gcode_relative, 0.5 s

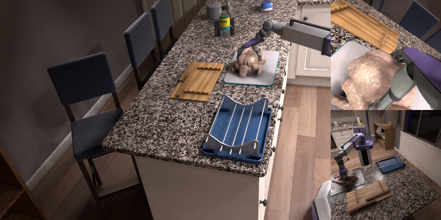R 830 -95 89, -3 14 -99, 98 18 0, 93, tips 15 -22 116, 21 115 111, 4 118 116, -12 117 112, -29 113 90. Base. Camera 28 1486 1072, 57 -57 -59, -77 -61 -16

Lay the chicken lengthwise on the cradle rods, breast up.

G91 G1 X-0.3 Y-0.6 Z-4.6
M100 (thumb) 0.1 5.5 2.1
M100 (index) 0.0 2.6 -1.3
M100 (middle) 0.0 -6.3 3.1
M100 (ring) 0.1 -4.0 3.1
M100 (little) 0.0 -5.0 4.0
